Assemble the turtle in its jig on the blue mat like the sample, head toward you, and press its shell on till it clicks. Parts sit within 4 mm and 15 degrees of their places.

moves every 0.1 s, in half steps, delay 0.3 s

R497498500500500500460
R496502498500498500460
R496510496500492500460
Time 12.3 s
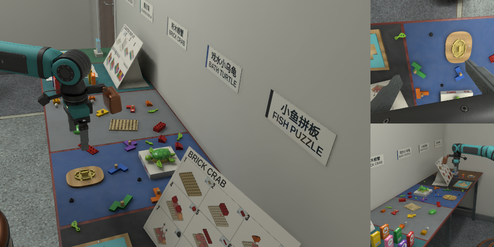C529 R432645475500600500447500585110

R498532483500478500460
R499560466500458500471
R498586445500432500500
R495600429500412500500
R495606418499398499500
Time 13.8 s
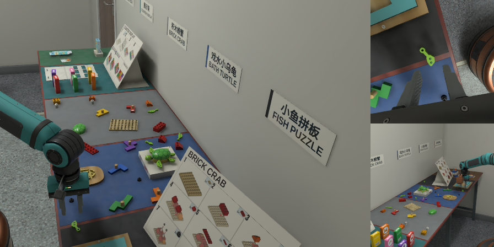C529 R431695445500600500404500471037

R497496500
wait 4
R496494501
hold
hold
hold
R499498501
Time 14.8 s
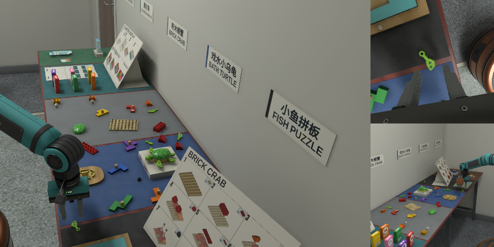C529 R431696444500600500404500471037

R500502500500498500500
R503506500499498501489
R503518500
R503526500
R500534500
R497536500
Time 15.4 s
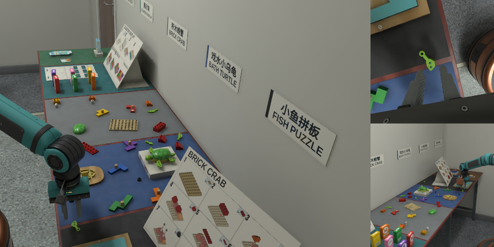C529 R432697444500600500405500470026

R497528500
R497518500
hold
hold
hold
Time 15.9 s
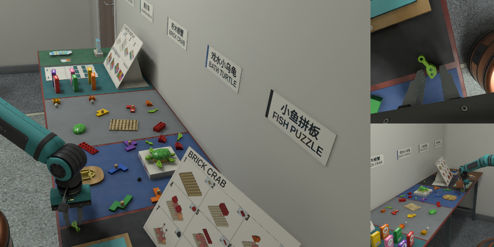C529 R432704444500600499405499470026

R497498500500500500483
hold
hold
R499496501
hold
hold
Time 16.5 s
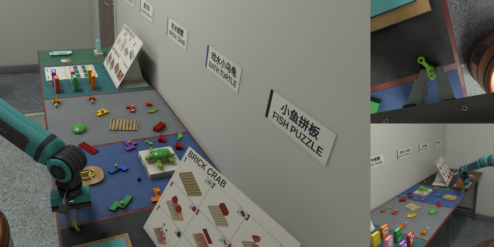C529 R432704444500600499405499470016

R497488500
R499474501
R497450506500502500500
R496432517500506500500
R495434545500518500500
R495452578501530499500
R495474613501546499500
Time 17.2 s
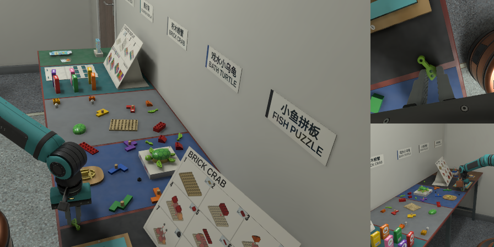C529 R432699445499600499404499470016

R494488638501556499500
R495494654500562500500
R493496658501564499500
R495498660503564500500
R493498658503564500500
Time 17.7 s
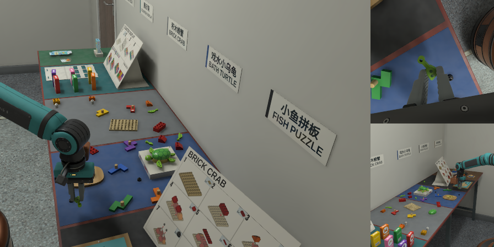C529 R432692466500600499400500500016

R495500654503562500500
R494504644501558499500
R495516616501546499500
R495530583501532499500
R497532547503518500500
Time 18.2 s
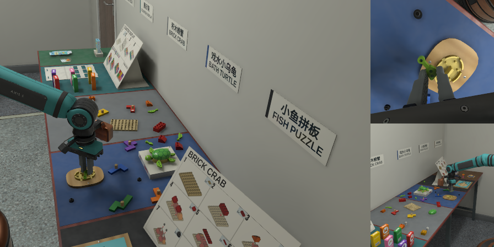C529 R431692500499600500411499546016

R498526521
R498512507
hold
hold
R497498500
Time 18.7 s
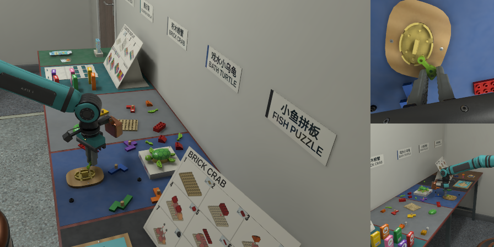C529 R431698514499600501422499563016

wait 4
R499500499
R499502499
R499504499
R497504500
R497504500
R497506500
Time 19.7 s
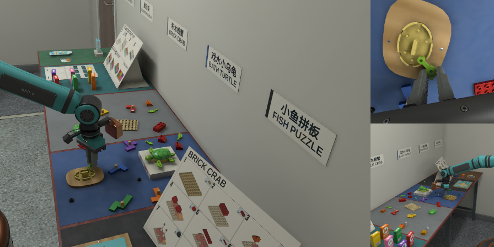C529 R431699514499600501422499563016

R499506501
R499508501
R499506501
R497506500
R497504500
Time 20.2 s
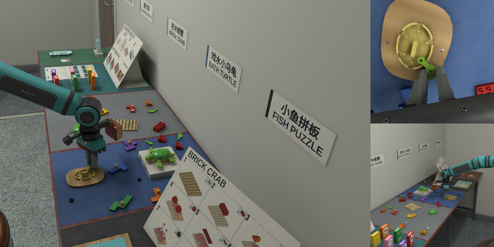C529 R431700514499600501422499563016

R497502500
hold
hold
R499498501499502499510
R499498501499502499507
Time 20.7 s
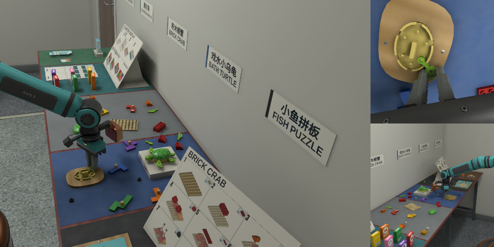C529 R431702514499600501422499563016

hold
hold
hold
hold
R497494500
R497486500
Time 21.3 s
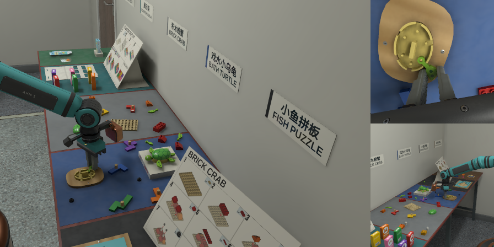C529 R431702514500600500422500563023

R499476501
R505458509500506500500
R518446519500516500511
R541452541500534500500
R562468562500552500500
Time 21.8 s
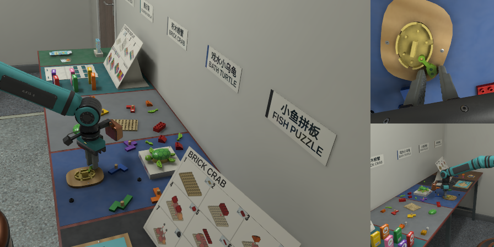C529 R431700514500600500423500563023

R583486584500568500500
R596494599500580500500
R603496604500586500500
R606498606500588500500
R606498606500588497500
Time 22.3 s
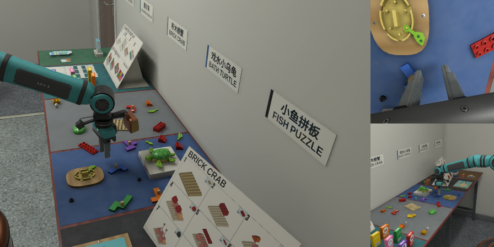C529 R445692528499600500454500589034

R606498606500588497500
R602498605500586497500
R596498599500582500500
R580502581500568500500
R562506562500552500500
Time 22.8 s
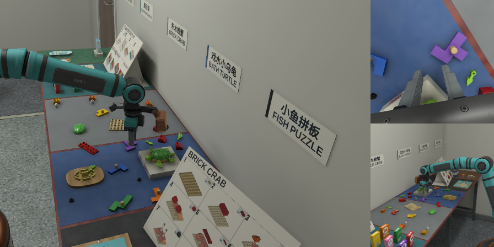C529 R469692551500600500519500598034

R537512537500532497500
R518516519500516497500
R503514506
hold
hold
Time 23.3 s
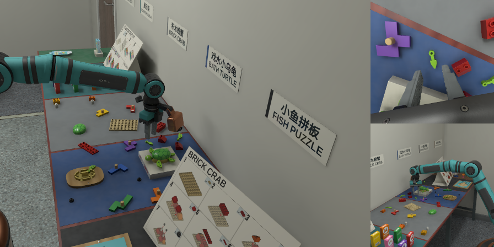C529 R482695564500600500554500584034

hold
R499500501
R499504501500500500489
R497516500
R497526500
R497534500
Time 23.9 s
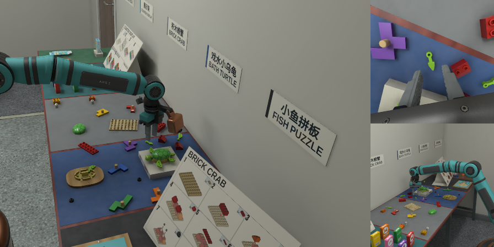C529 R482696564500600500554500584034

R497534500
R497526500
R497516500
hold
hold
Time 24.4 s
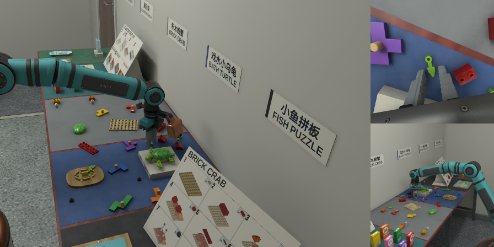C529 R482703564500600500554500584023

hold
R499498501500500500485
hold
hold
hold
R497496500
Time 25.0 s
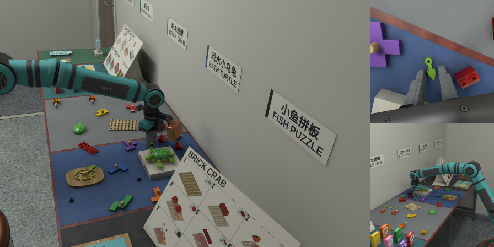C529 R482705564500600500554500584013

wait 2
R497486500
R497474500
R495448494500496500500
R486430485500492500500
R469432460500480500500
R448450434500470500500
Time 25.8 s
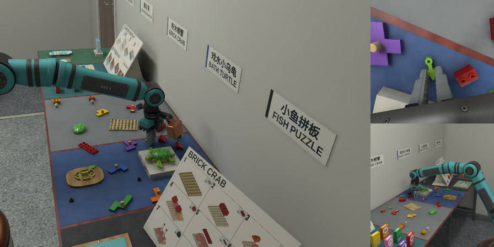C529 R482701563500600500554500584012

R423474405500456500500
R410488387500448500500
R401496377500440500500
R399498373500438500500
R399498373500438500500
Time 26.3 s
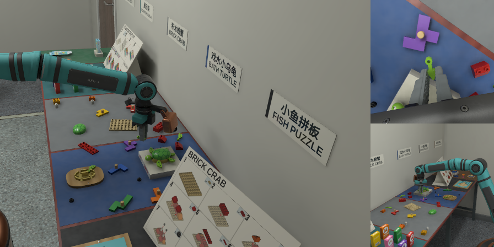C529 R470692548500600500531500595012

R399496373497440500500
R403498377497442500500
R407504384497446500500
R426518408500456500500
R445530434500468500500
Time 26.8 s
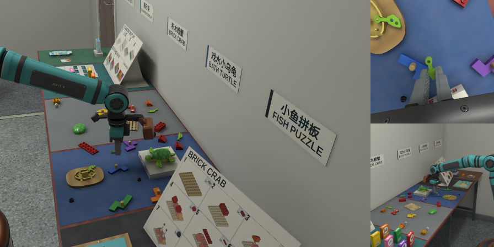C529 R449692520500600500485500599012

R469534463499482501500
R485526484499490501500
R493512495
R497504500
R497498500
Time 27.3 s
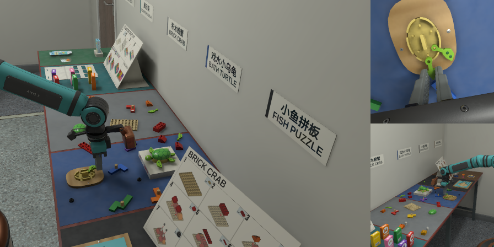C529 R438698506500600500462500593012

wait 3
R499500501
hold
R499502501
R497502500
R497504500
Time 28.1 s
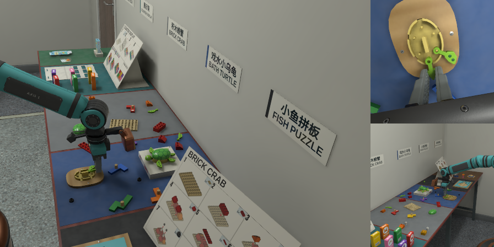C529 R438699506500600500462500592012

R497504500
R499504501
R499506501
R499506501
R497506500
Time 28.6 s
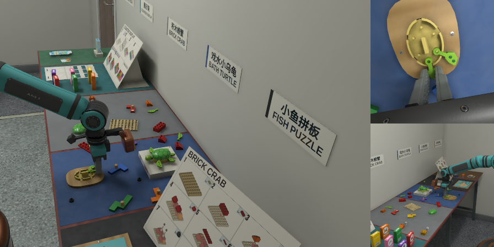C529 R438700506500600500462500592012

R497504500
R497502500
hold
hold
hold
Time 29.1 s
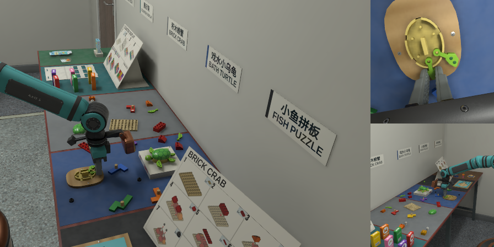C529 R438702506500600500462500592012

R497498500500500500510
R497498500500500500507
hold
hold
R499492501
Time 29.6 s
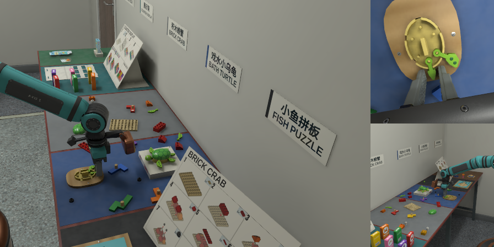C529 R438702506500600500462500592020

R499482501
R500466506500498500500
R501448513501492499500
R508444536500476497519
R516458564500456497500
R527478597499436499500
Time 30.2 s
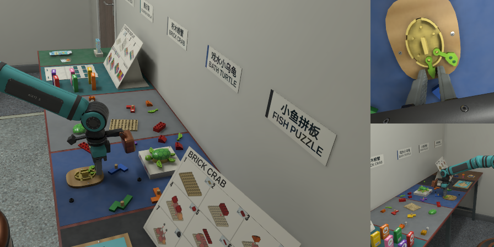C529 R438699507500600500461500592019

R536492622500418500500
R539496638501408499500
R540498645500402497500
R540496648500400497500
R542496649500400497500
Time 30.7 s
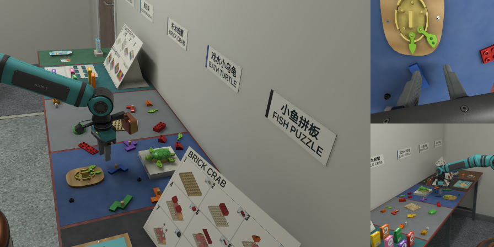C529 R443692524501600500427501568038

R542498649500400497500
R542498646500400497500
R542498646500400497500
R542498646500402497500
R542498646499402496500
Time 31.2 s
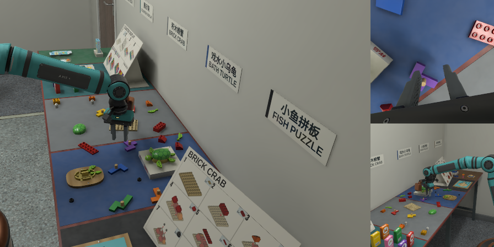C529 R453692556502600500400502499038

R540498648499402496500
R540498648497400497500
R542498646497400497500
R543498645496402496500
R540498645497402494500
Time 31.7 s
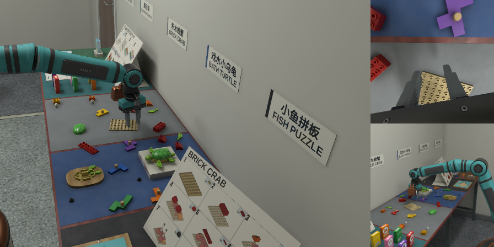C529 R462692589504600501428504430038

R540498645497402494500
R539498640496404496500
R537500623496416496500
R528504599497432497500
R520510566499454499500
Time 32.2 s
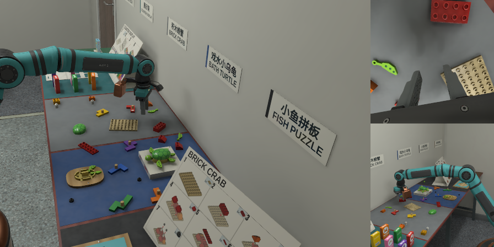C529 R472692621505600502496502400038

R510516537500474497500
R502516514
R500510503501496499500
hold
R500498497500500500500
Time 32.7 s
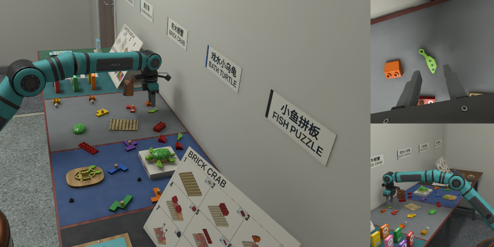C529 R477695639506600502537500407038

R500498497
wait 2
R500502497
R502510496500500500489
R502522496
R500532497
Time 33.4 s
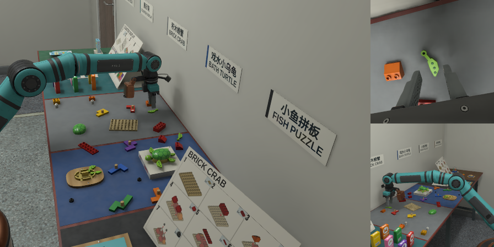C529 R477696639506600503537500407038

R497536497
R497530497
R499520499
R499510499
hold
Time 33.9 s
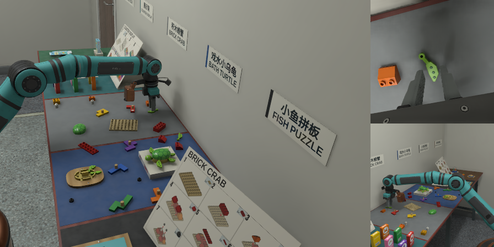C529 R478702638506600502537500407027

hold
hold
R499496499500500500482
hold
hold
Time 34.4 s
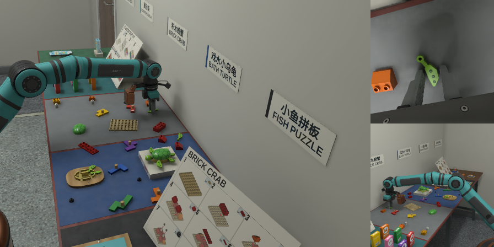C529 R478705638506600502537500407027

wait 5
R500496497
hold
hold
hold
R499488499
R497474497
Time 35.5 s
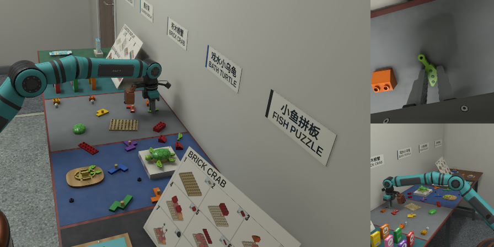C529 R478704638506600502537500407017

R495448491500502500500
R488432478500506500500
R477434451500516500500
R462452421501526501500
R448474390501536501500
R438488370501542501500
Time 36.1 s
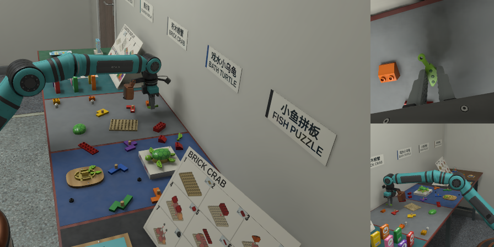C529 R476695635506600502534500406017

R433496358499546501500
R430496355500548503500
R430496355500550503500
R428496354500550503500
R428496354499548501500
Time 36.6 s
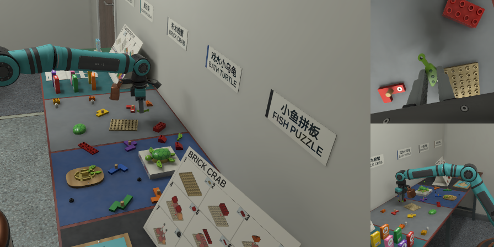C529 R463692608506600501503501400017

R428498354499548501500
R430498355499548501500
R430498355499548501500
R430496355499548501500
R430496355497548500500
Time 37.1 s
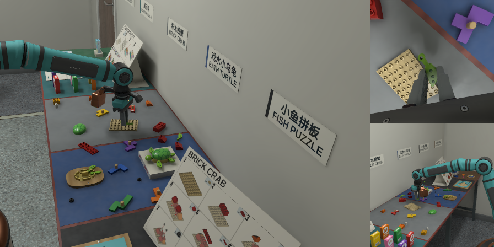C529 R448692576505600499466501406017

R430496355497548500500
R430498355497548500500
R430496355497548500500
R430498355497548500500
R432498361499546499500
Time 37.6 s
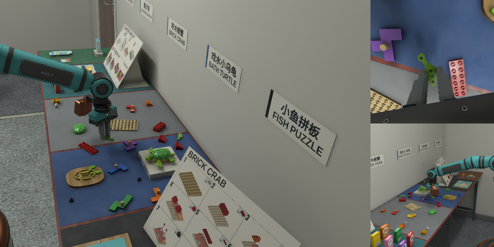C529 R433692544504600497435500424017

R436504371499542499500
R449516397499534499500
R462530426497524500500
R479532459497514500500
R491524481
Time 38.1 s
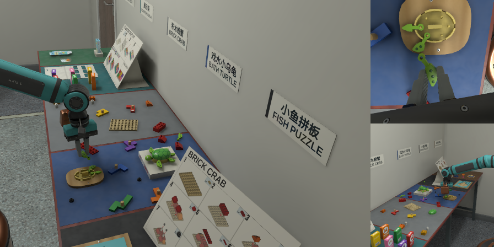C529 R419693515504600495413501450017

R496512496
hold
hold
hold
hold
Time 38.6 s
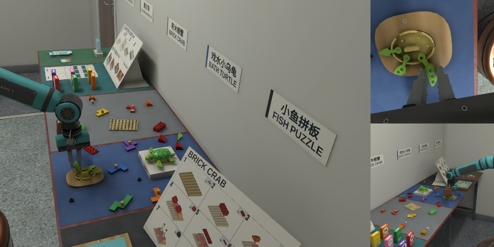C529 R416698510503600494410500456017

hold
hold
R499498501
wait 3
R499500501
R499502501
R499504501
hold
R497502500
R497504500
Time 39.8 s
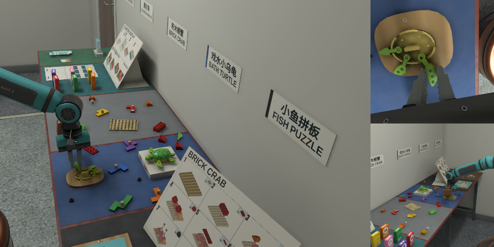C529 R416699510503600494410500456017

R497506500
R499508499
R499508499
R497508500
R499504501
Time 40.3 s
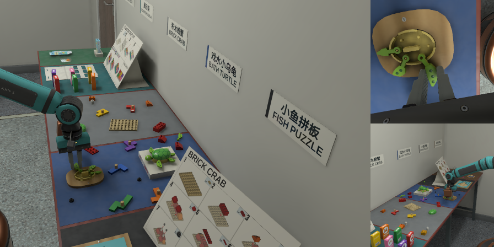C529 R416700510503600494410500456017

R499502501
hold
hold
hold
R497498500500500500510
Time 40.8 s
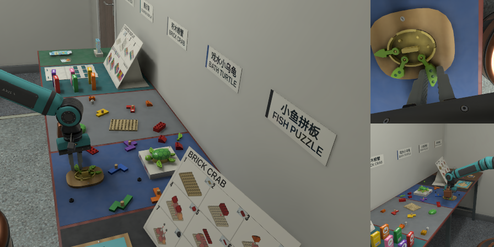C529 R417702510503600494410500456017

R497498500500500500507
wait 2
R499494501
R499486501
R501474501
R510456507501502499500
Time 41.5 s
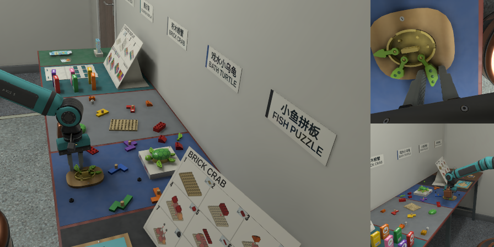C529 R416702510503600494410500456024

R523444519503502500517
R552452542508504500500
R581472564511506500500
R607490581514510501500
R619496591514510501500
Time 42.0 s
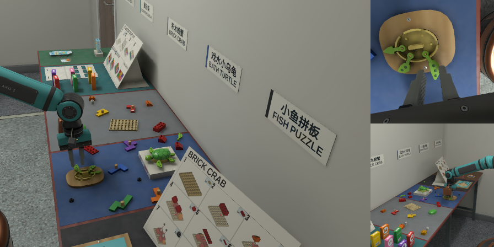C529 R419694512503600495410501456040

R625496595515510502500
R626498599517510501500
R627498598517510501500
R627498598517510501500
R626498599517510501500
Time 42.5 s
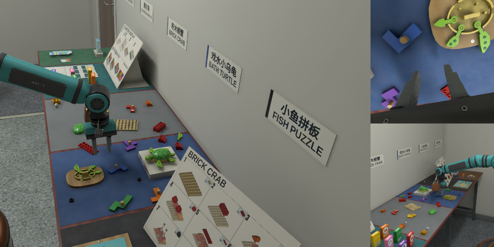C529 R443692530502600505407503463041

R626498599517510501500
R626498599517510501500
R627496598517510501500
R629498599517510501500
R627496598518510502500
